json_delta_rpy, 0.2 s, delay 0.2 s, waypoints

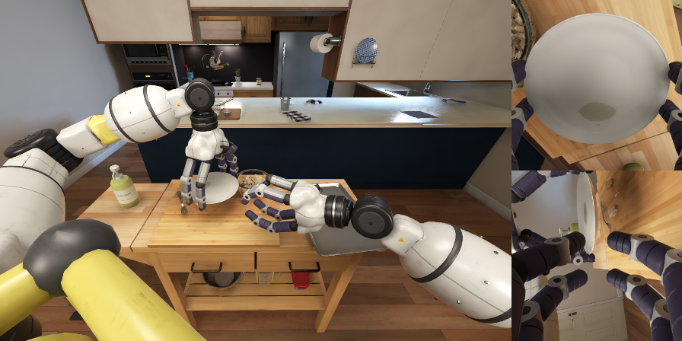R 551 312 165, -6 96 -29, 4 -28 -96, 28, tips 30 -27 234, 29 27 234, -29 27 235, -29 -27 234. L 568 510 144, 0 0 -100, -100 -10 0, 182, tips 30 106 236, 29 -102 236, -29 -103 236, -29 105 235. Camera 145 48 601, 71 45 -54, 53 -85 0

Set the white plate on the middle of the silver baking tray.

{"right": {"position": {"x": -52.1, "y": -109.9, "z": 15.0}, "rotation": {"roll": -0.1, "pitch": 0.3, "yaw": 1.1}, "grip": 0.40, "thumb": {"thumb_x": 0.0, "thumb_y": -29.7, "thumb_z": 0.1}, "index": {"index_x": 0.0, "index_y": 30.4, "index_z": 0.0}, "middle": {"middle_x": 0.0, "middle_y": 29.9, "middle_z": 0.0}, "ring": {"ring_x": 0.0, "ring_y": -29.9, "ring_z": 0.0}}, "left": {"position": {"x": 58.5, "y": -72.5, "z": 0.1}, "rotation": {"roll": 0.3, "pitch": 0.1, "yaw": 0.1}, "grip": 0.83, "thumb": {"thumb_x": -0.3, "thumb_y": -22.3, "thumb_z": 4.2}, "index": {"index_x": 0.0, "index_y": 34.3, "index_z": 4.3}, "middle": {"middle_x": 0.0, "middle_y": 35.4, "middle_z": 5.2}, "ring": {"ring_x": 0.0, "ring_y": -38.6, "ring_z": 5.4}}}
